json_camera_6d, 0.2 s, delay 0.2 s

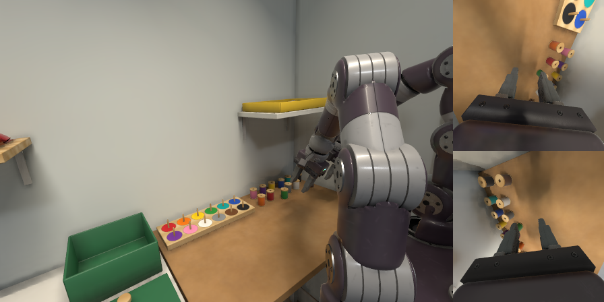R 379 83 822, -18 79 58, 53 58 -62, 41. L 262 117 745, -18 80 57, -54 -57 62, 43. Base. Camera 1246, -7 -97 -25
{"right": {"position": [0.379, 0.083, 0.822], "rotation": [0.829, -0.194, 0.524, 0.529, 0.576, -0.623], "gripper": 0.041}, "left": {"position": [0.262, 0.117, 0.745], "rotation": [-0.823, 0.195, -0.533, -0.538, -0.566, 0.624], "gripper": 0.043}, "base": [0.000, 0.000, 0.000]}

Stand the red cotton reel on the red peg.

{"right": {"position": [0.387, 0.082, 0.822], "rotation": [0.922, -0.079, 0.379, 0.349, 0.595, -0.724], "gripper": 0.044}, "left": {"position": [0.247, 0.124, 0.752], "rotation": [-0.696, 0.316, -0.645, -0.694, -0.526, 0.492], "gripper": 0.044}, "base": [0.000, 0.000, 0.000]}
